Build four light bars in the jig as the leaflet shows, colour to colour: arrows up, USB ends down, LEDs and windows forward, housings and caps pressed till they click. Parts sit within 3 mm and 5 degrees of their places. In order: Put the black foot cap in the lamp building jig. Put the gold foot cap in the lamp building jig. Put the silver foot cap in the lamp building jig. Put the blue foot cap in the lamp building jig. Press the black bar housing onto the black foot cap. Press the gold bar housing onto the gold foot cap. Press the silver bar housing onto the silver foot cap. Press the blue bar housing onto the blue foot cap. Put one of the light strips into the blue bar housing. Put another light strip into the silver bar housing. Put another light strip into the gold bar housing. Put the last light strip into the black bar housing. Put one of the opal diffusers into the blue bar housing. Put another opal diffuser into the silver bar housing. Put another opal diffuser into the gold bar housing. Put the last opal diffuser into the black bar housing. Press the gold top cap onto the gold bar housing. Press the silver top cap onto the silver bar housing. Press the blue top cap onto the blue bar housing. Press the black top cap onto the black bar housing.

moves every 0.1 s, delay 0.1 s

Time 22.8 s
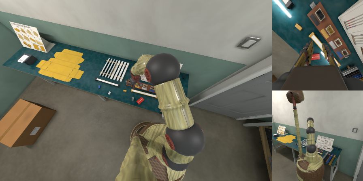C566 R499711354500600501583499556036e522558294 E531566

R488510458499526501500
R490516463499525501500
R492520469499524500500
R493520478499519500500
R496519486500514500500
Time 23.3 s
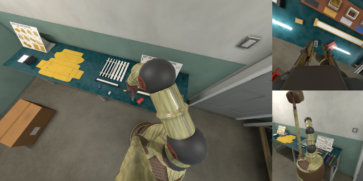C566 R493718334501600500599499511036e516557288 E531566

R498513493500510501500
R500507496500506501500
R501502498
R501500498500501500500
hold
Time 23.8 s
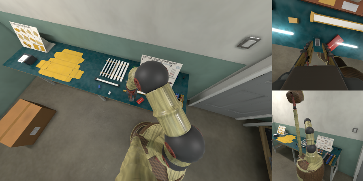C566 R492725330501600500600499495036e513561290 E531566

hold
R500500499
R500503500
R500508500
R500513500
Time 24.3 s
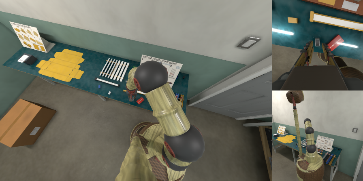C566 R492726330501600499600499494036e513562291 E531566

R500515500
R499514500500500500474
R500510499
R500506498
R500502499
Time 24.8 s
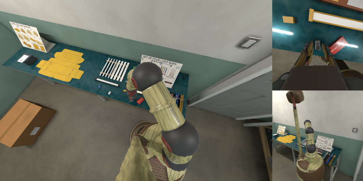C566 R492734331501600499600499494036e511568295 E531566

hold
hold
hold
hold
hold
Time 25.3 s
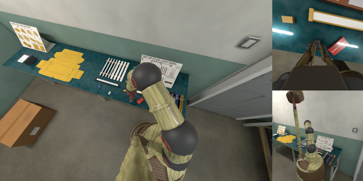C566 R492735331501600499600499495019e511569295 E531566

R501494499
R501489499501501500500
R502482501501505500500
R504476503500509500500
R508472508499515500500
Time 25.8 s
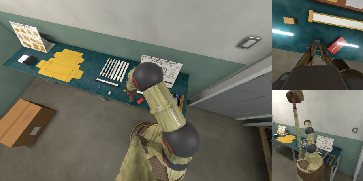C566 R492731331501600500600499491019e512566293 E531566

R512472512500521500500
R516475516500525500500
R519479519500527500500
R521483521500528500500
R522486522500528499500
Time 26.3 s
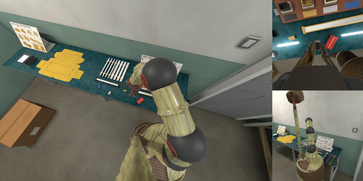C566 R499718339500600499589500454019e520558291 E531566

R523488523500527499500
R523490524500527499500
R523493524501528500500
R523495524501528500500
R523498524501527500500
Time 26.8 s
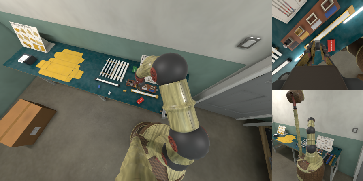C566 R511713352500600499554499416019e528558295 E531566

R523501524500526499500
R523505522500526499500
R521509521501526499500
R518513518501526500500
R515515514501525500500
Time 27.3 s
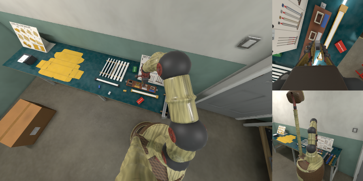C566 R522716365501600498506498400019e534563302 E531566

R511516509501520500500
R506515506501514499500
R503511502501509499500
R501507499501506500500
hold
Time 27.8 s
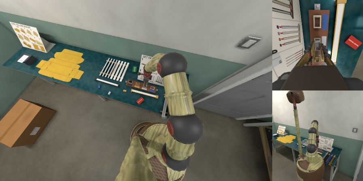C566 R527725370501600498473499404019e536571308 E531566

R501499499500501500500
hold
hold
hold
R500500499
